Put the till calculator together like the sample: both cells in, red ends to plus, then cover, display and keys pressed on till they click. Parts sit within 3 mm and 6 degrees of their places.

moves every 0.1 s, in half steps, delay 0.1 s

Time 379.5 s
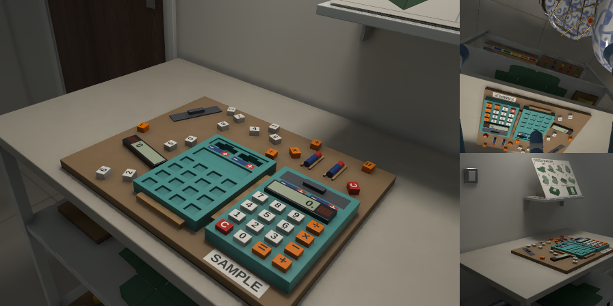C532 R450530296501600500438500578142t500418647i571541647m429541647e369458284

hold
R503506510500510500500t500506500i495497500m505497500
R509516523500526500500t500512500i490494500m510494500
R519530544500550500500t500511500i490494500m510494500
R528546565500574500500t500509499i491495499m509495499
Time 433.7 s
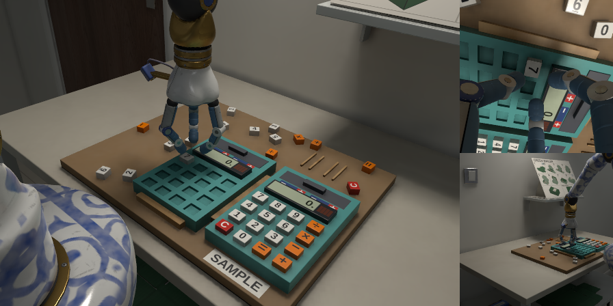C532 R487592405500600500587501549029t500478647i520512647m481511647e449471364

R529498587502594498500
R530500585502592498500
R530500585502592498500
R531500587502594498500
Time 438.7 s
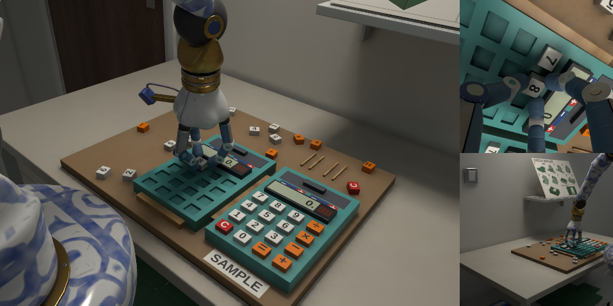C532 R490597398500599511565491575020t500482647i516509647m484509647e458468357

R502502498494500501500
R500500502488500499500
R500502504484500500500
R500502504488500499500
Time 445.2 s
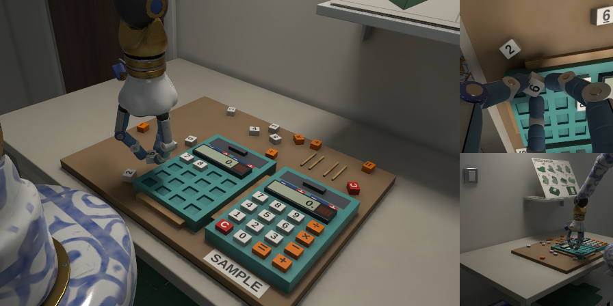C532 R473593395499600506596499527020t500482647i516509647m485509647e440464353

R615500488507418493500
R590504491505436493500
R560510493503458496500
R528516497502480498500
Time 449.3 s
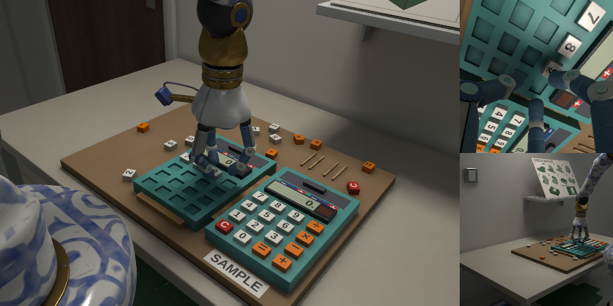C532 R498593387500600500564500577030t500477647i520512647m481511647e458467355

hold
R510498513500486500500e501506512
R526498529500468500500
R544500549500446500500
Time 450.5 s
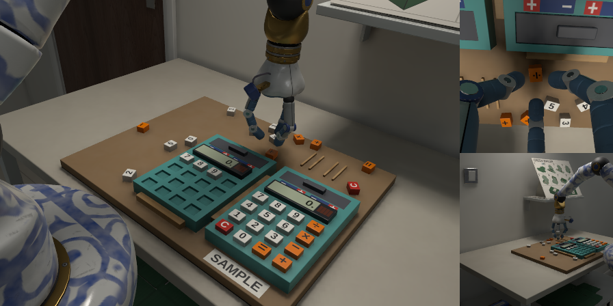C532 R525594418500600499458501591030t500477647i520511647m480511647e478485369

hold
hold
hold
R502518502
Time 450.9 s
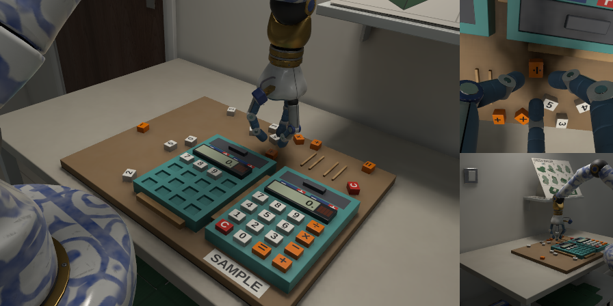C532 R526596419500600500453500588030t500477647i520511647m480511647e481488370

R502534502500502500500
R502534502
R500524500
R498512500
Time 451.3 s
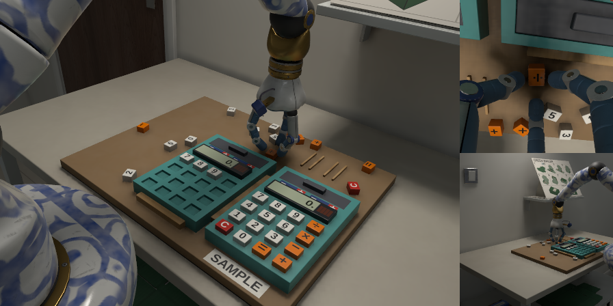C532 R526602420499600500454500589030t500477647i520511647m480511647e482491372

hold
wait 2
R502500500t500505500i495497500m505497500
hold
Rt500503500i497498500m502499500
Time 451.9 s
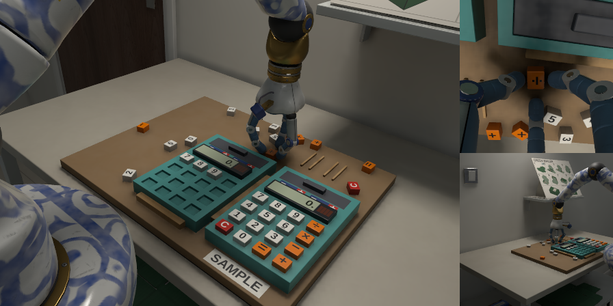C532 R526603420500600500454500589028t500478647i519511647m481511647e482492372

Rt500504498i494497497m506497497
R502498500t500505498i493496497m506497497
R506496499i494496497
R514496500i496496498
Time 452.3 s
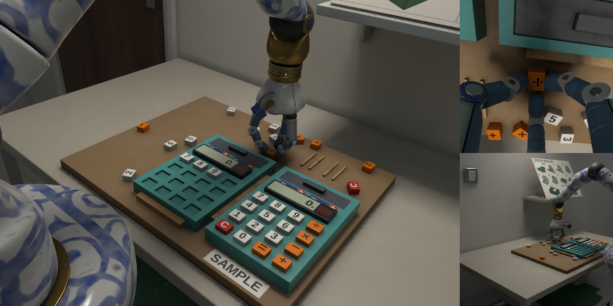C532 R526603420500600500454500589017t500482646i514510646m488507645e483492372

R522498499i497495498
R524500499e505512505
R522502499e505512505
R512502501
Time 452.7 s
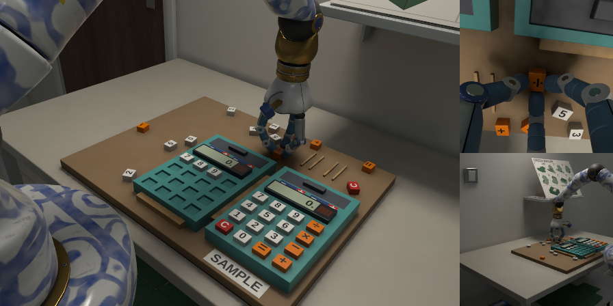C532 R531603420499600500454500589015t500483646i514510646m490506644e484494372

hold
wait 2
Rt500502499i499497499
Rt500499500i499500500
R500498500i501500500m499501500
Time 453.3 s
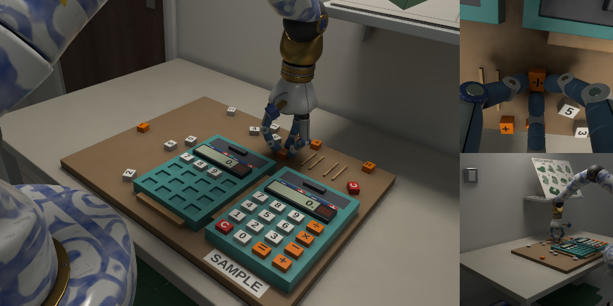C532 R532603420500600500454500589015t500483646i514510646m490506644e485495373

Rt500498500i502501500m498501500
Rt500498500m497502500
Rt500497500i503501500m497502500
Rt500496500i505502500m493504501
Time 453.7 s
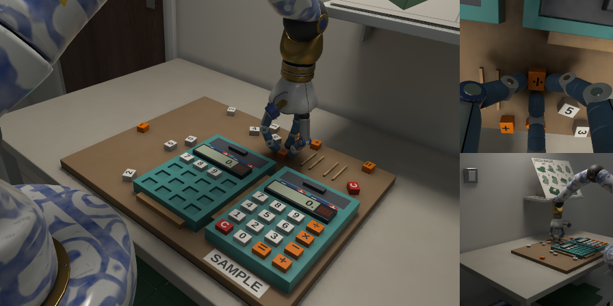C532 R532603420500600500454500589019t500480647i515511646m488507644e485495373

Rm493504502
Rt500498500m494503502
Rt500499500i502500500m496502501
hold
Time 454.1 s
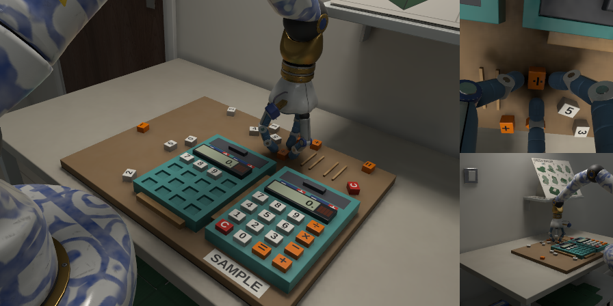C532 R532603420500600500454500589029t500477647i520512646m482510645e485495373

hold
hold
hold
R498500498500492500500
R496502497500476500500
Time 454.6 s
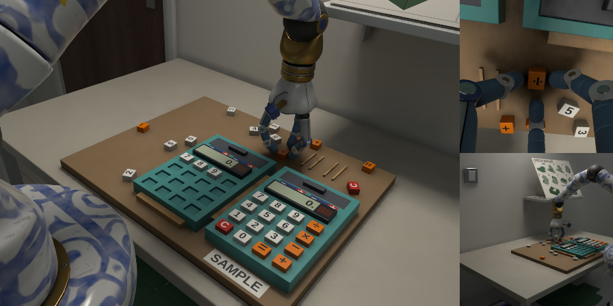C532 R532603420500600500453500588032t500476647i521512646m480512646e485495373

R495502495500466500500
R495500495500462500500
R496498497500460500500
R496498497500462500500
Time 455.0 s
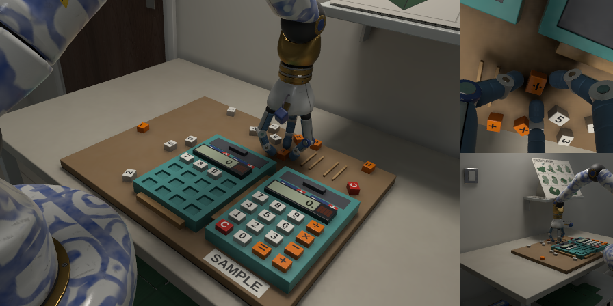C532 R531603419500600500432500574032t500476647i521512646m479512646e486494371

R496500497500470500500
hold
hold
hold
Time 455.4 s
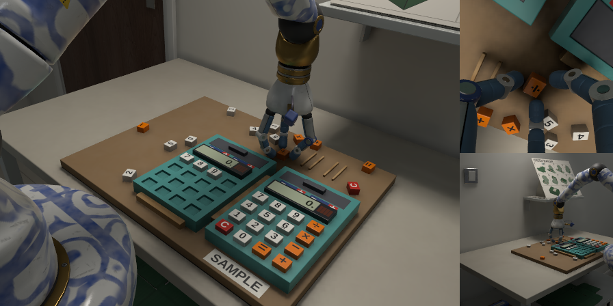C532 R530603418500600500421500561032t500476647i521512646m479512646e487493369

R498500500t500505500i496498500m503498500
R498500500500502500500
Rt500505500i496498500
Rt500505500i496498500m503498500
Rt500505500i496498500m503498500
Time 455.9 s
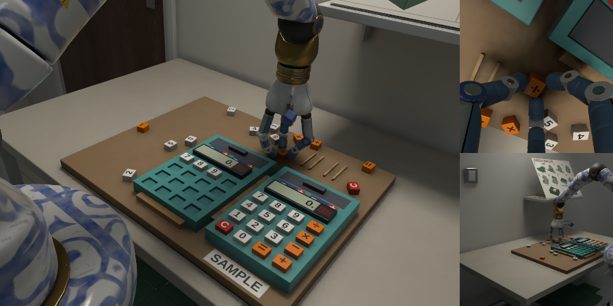C532 R530603419500600500421500562024t500481647i517510646m482510646e486493370

Rt500500499i500499500m501500501
Rt500503498i496497498m503498498
R498496500t500507497i492495496m508496496
R500474500i491495496m508495496
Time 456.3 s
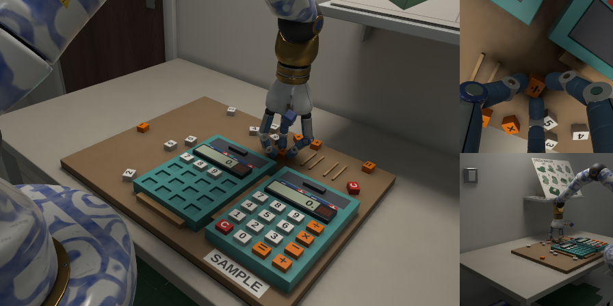C532 R530603419500600500421500562022t500482646i516510647m483510646e486493370

R498452498500502500500
R491450489500514500500
R481460478502532500500
R467476464504556502500
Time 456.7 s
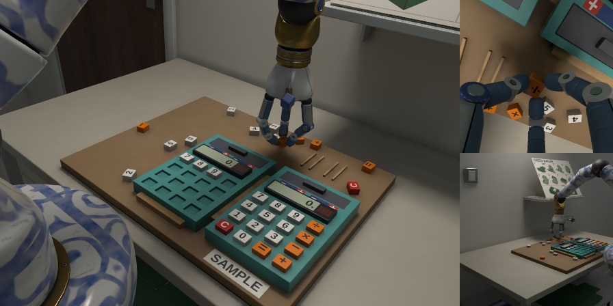C532 R529594417500600500426500568020t500483647i516510647m483510646e484488367

R456492449506578501500
R451500441506586503500
R449498442504588503500
R451498441505588505500
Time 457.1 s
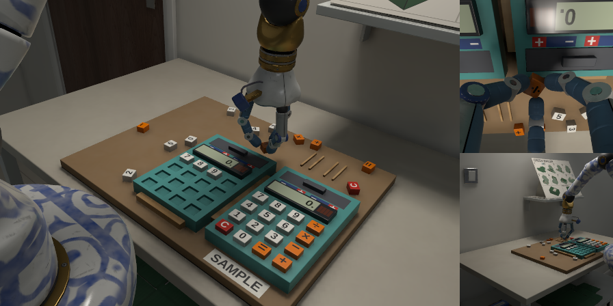C532 R519593406500600505475495597020t500483647i516510647m483510646e476477361

R451500441505588505500
R451500441505586507500e459470477
R451500443505582507500
R461502456505566507500
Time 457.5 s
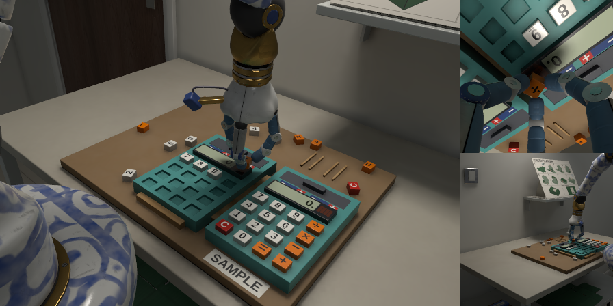C532 R508593393500600509541491591020t500483647i516510647m483510646e467470355

R476506471503544506500
R488514487500520504500
R496520497
R500514500
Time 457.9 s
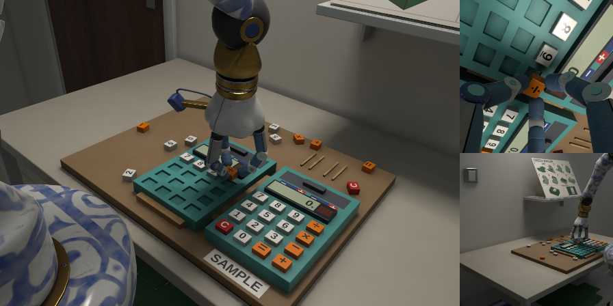C532 R504594388500599511564491576020t500483647i516510647m483510646e464467352

R502504500500500500500
hold
hold
R498502498
R498506498500498500500
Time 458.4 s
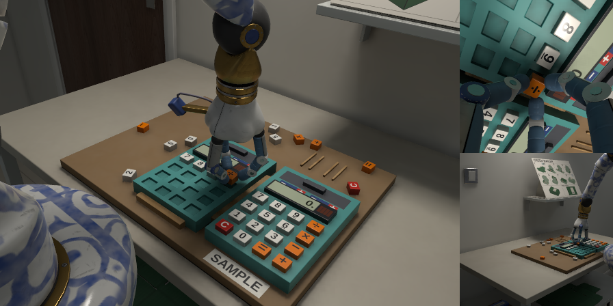C532 R504596388500599511565492576020t500483647i516510647m483510646e465468353

R498508498
R500506498
R500502498498500500500
R500502498494500501500
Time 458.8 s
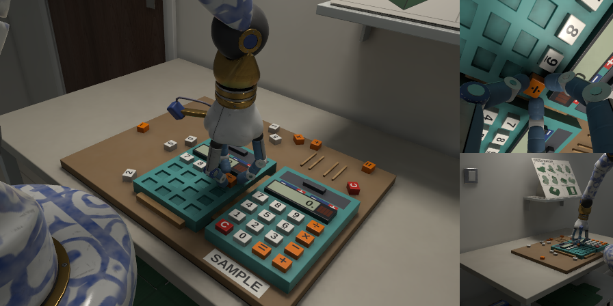C532 R503597387500599511564492576020t500483647i516510647m483510646e466468354

R500502502488500499500
R500502504484500500500
R500502504
R502502500496500498500
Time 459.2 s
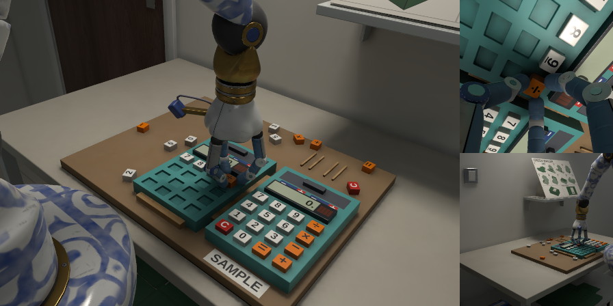C532 R503598387499600502564499577020t500483647i516510646m483510646e463470358

hold
R500500500500500500500
Rt500504498i494496497m505497498
Rt500501499i498499499m502499499
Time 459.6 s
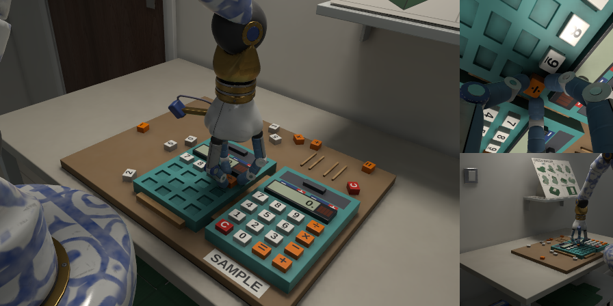C532 R503598387500600502564499577020t500483647i516510646m483510646e463471359

R500502500t500499500i501500500m499500500
Rt500499500i501501500m499501500
Rt500498500i502501500m499501500
R500498500t500498500i503501500m498501500
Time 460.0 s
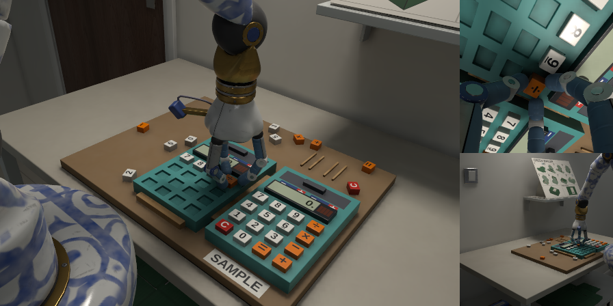C532 R503598387500600502564499577023t500481647i516510646m482510646e463471359

R500496500t500498500i503501500m498501500
R500486500i503501501m499501500
R500476498i503501501m501500500
R506480479498500500500t500498500i501500500
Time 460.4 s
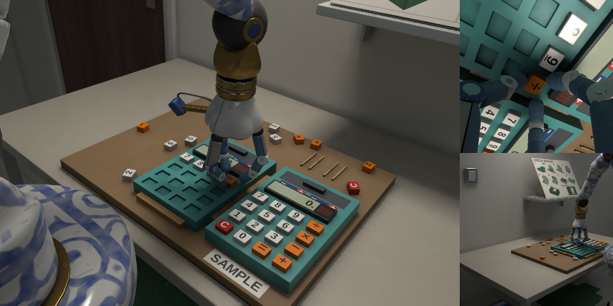C532 R503596387500600502564499577028t500479647i519512647m480511646e462470358

R510494463496500500500m501500500
R509508473m499500500
R503516490m499500500
R500522500
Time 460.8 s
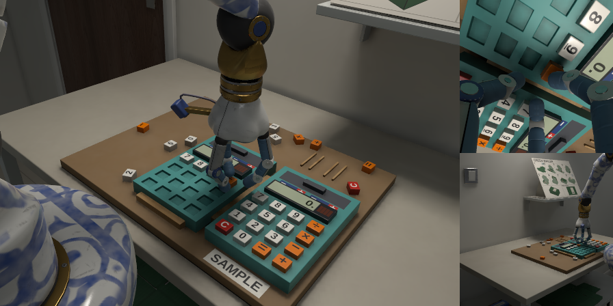C532 R505596382500600500564500577029t500477647i519512646m481511646e463468356

R500520500
R502496498i502501502
R502470496i503501504
R500470500i501500502
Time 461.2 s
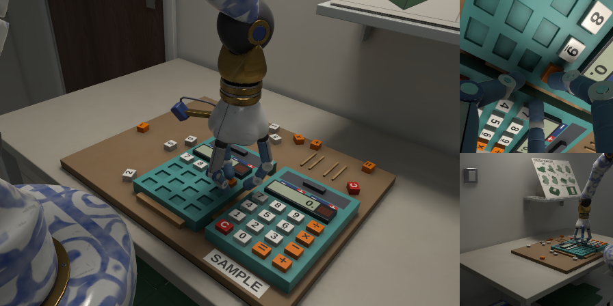C532 R505596382499600500564500577029t500477647i519512646m480511646e464469356

hold
Ri499500499
hold
R500498502
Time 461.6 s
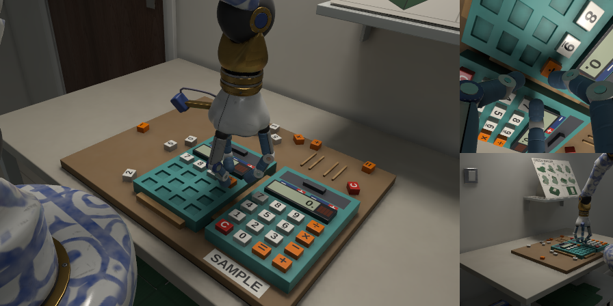C532 R505593382500600500564500577029t500477647i520511647m480511646e462467354

R504498518500494500500
R509498541500486500500
R517498573500478500500
R522500598500470500500e508536551
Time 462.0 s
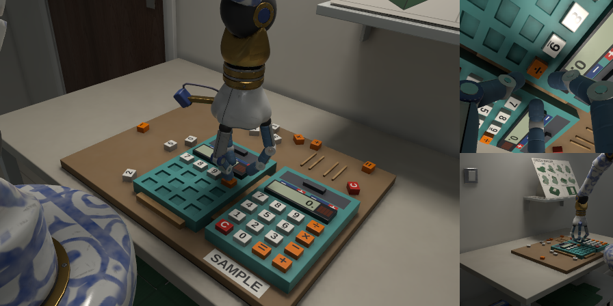C532 R506592388500600500558500581029t500477647i519511646m480511646e462469356

R525500610500466500500
R524500614500466500500
R523500612502466500500
R523500612502466500500
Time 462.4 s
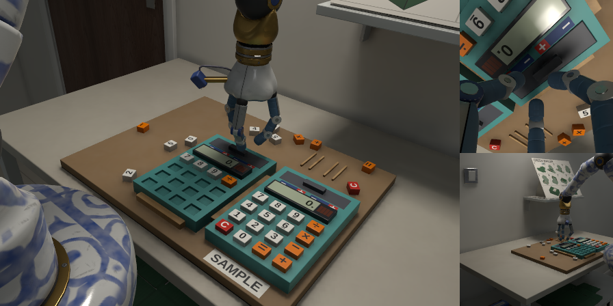C532 R511592412499600499537501593029t500477647i519511646m480511646e465478368

R525500612502466500500
R523504608502466500500
R518514584502474498500
R513524555504482498500
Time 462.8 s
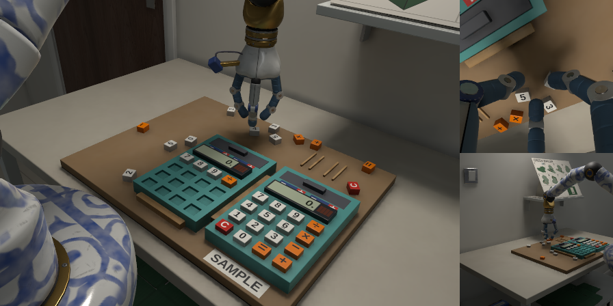C532 R516593436499600498512502599029t500477647i519511646m480511646e470492379

R505518528
R503506508502498500500
hold
hold
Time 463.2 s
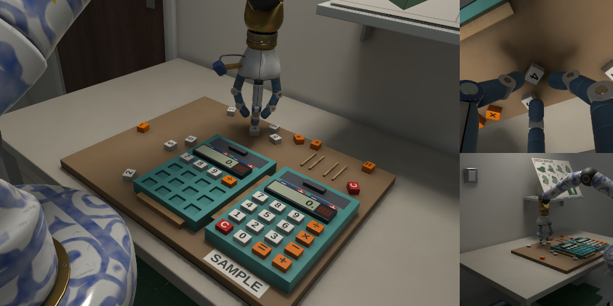C532 R517596441500600499507501600029t500477647i519511646m480511646e473499382

R502516502
R502534502500498500500
R502534502
R502524500
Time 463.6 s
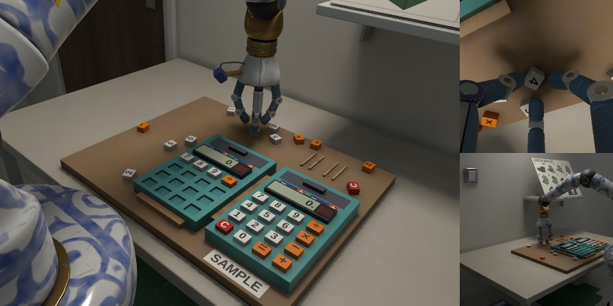C532 R517601441500600499506501600029t500477647i519511646m480511646e474501383

R500512500
hold
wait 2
R500500498t500505500i496498500m504498500
R498500498500502500500
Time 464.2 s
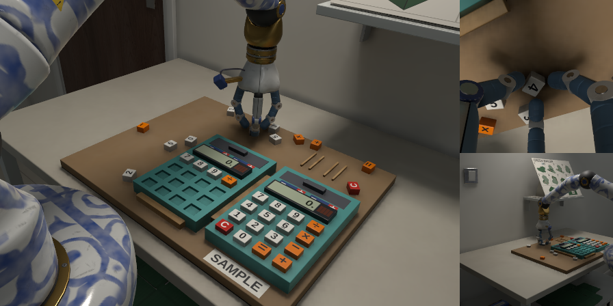C532 R517603441500600500506500600029t500477647i519511646m480511646e474503384

R498500500t500505500i496497500m504498500
R500500500t500503500i496497500m504498500
Rt500503498i497498498m504498498
R500496500t500507497i493496496m508495496
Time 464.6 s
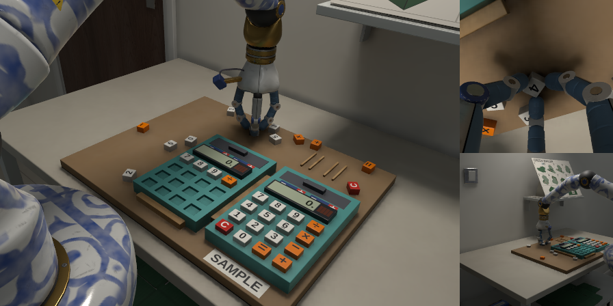C532 R517603441500600500507500600022t500482647i516510647m483510647e474503384

R500476500t500507496i492495495
R498452498
R488448485502506500500
R474460469502512500500i493496497
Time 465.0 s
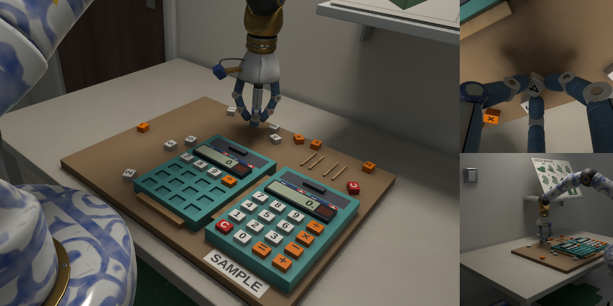C532 R517597441500600500508500600020t500482646i516509646m484509646e473500383

R453476445504522502500t500506498e456432469
R435492429504530502500e447426462
R428498420504534502500
R428500418504536502500
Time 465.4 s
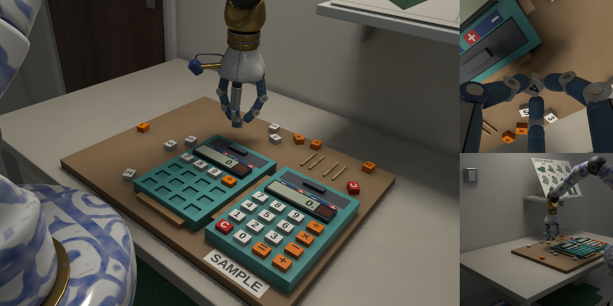C532 R505593428500600504525496597021t500482646i516509646m484509646e465485375

R426500416504536503500
R426498418504534503500
R426498418504534503500
R430500422504532503500
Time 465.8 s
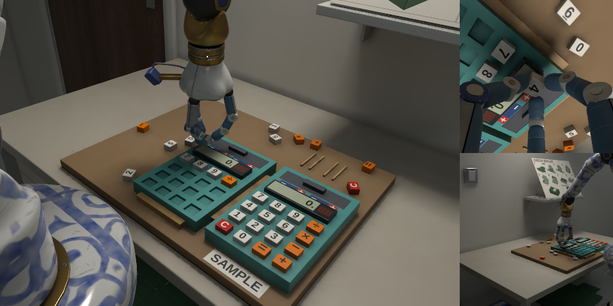C532 R490592410500600509550492586021t500482646i516509646m484509646e456472363

R444504438502526504500
R463508460502516502500
R484516482500508502500
R495520493
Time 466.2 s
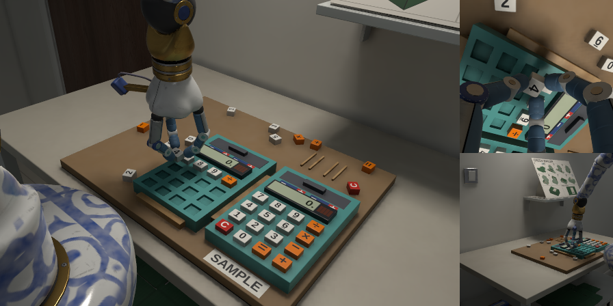C532 R479594398501599512564491576021t500482646i516509646m484509646e451465354

R500514498
hold
R500500500
hold
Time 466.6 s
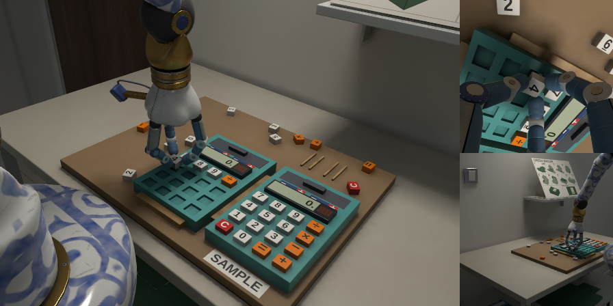C532 R479596398500599511565491576021t500482646i516509646m484509646e452466355

hold
R500502500498500498500
R500504500496500497500
R500506500
